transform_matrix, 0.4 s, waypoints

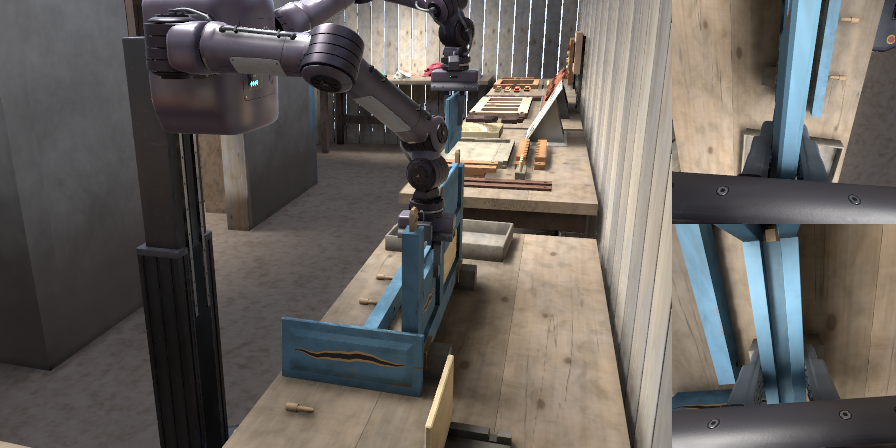R 500 -26 191, 0 0 -100, 100 0 0, 32. L 499 332 448, 0 0 -100, -100 0 0, 18. Base. Camera 725 -1276 692, -30 90 -30, 95 31 -3
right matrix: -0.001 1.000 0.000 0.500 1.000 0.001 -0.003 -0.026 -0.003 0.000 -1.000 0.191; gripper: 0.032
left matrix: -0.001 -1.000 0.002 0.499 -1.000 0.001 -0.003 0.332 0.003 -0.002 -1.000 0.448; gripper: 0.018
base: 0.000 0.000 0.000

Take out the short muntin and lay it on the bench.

right matrix: -0.001 1.000 -0.001 0.500 1.000 0.001 -0.004 -0.026 -0.004 -0.001 -1.000 0.221; gripper: 0.022
left matrix: -0.001 -1.000 0.002 0.499 -1.000 0.001 -0.001 0.332 0.001 -0.002 -1.000 0.448; gripper: 0.000
